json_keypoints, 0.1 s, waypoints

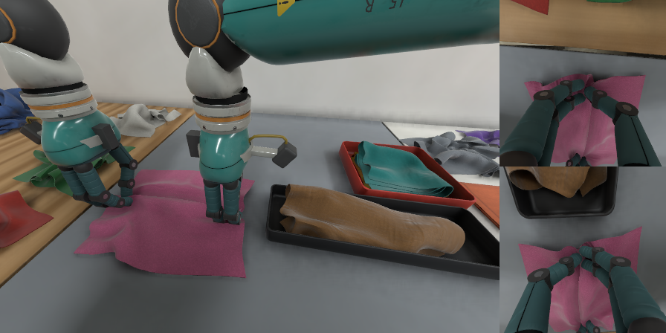R 364 85 17, -3 0 -100, -100 -5 3, 0, tips 0 -10 145, 12 3 146, -12 4 147. L 352 280 18, -3 -1 -100, 100 6 -3, 0, tips 0 11 146, 12 -5 147, -12 -2 147. Base. Head 12 38. Camera 192 18 249, 77 17 -62, 21 -98 0
{"right": {"points": [367.4, 84.6, 137.4, 373.6, 85.5, 17.1, 353.6, 84.6, 17.7], "thumb": [0.0, -9.8, 145.0], "index": [11.5, 3.1, 146.1], "middle": [-11.5, 4.2, 146.7]}, "left": {"points": [355.6, 280.7, 138.0, 361.9, 280.6, 17.8, 342.0, 279.5, 18.4], "thumb": [0.0, 11.2, 145.8], "index": [11.5, -5.2, 146.9], "middle": [-11.5, -2.3, 146.9]}, "base": [0.0, 0.0, 0.000], "head": [0.211, 0.664]}

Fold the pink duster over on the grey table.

{"right": {"points": [367.0, 85.3, 146.2, 372.3, 85.7, 25.9, 352.3, 84.8, 26.7], "thumb": [0.0, 5.0, 138.0], "index": [11.5, -7.0, 141.2], "middle": [-11.5, -7.6, 141.5]}, "left": {"points": [355.9, 281.4, 146.8, 361.5, 281.5, 26.5, 341.0, 280.3, 27.3], "thumb": [0.0, -5.0, 138.3], "index": [11.5, 7.5, 141.0], "middle": [-11.5, 10.5, 140.4]}, "base": [0.1, 0.0, 0.000], "head": [0.218, 0.660]}
